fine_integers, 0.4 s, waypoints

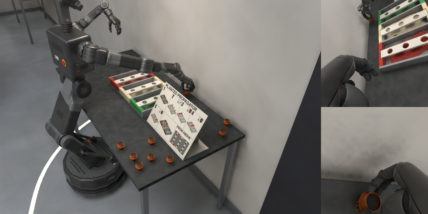R 633 -450 60, 0 0 -100, 77 -64 0, 29, tips 15 24 125, 24 66 125, 7 70 126, -10 42 58, -22 41 52. L 523 296 333, -1 0 -100, -20 98 0, 72, tips 15 -3 124, 24 -90 126, 6 -90 125, -10 -40 66, -21 -39 60. Base. Camera -693 -1580 1157, 55 59 -59, 73 -68 1
63315,-44977,5985,28439,13322,19,2908,1471,2382,12455,2392,6570,12507,659,7010,12555,-964,4190,5750,-2154,4136,5206,52294,29587,33285,3186,-31181,-5,7177,1508,-320,12411,2396,-9017,12567,612,-8976,12492,-976,-3994,6587,-2108,-3943,5985,0,0,0

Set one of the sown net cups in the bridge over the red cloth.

63107,-44292,8255,28468,13295,-31,1493,1502,3153,12330,2341,6353,12464,642,6461,12368,-970,4204,5731,-2110,4135,5246,52298,29603,33278,3183,-31237,79,7169,1513,-292,12410,2393,-9076,12558,607,-9044,12492,-985,-4088,6512,-2084,-3945,6000,-44,59,3
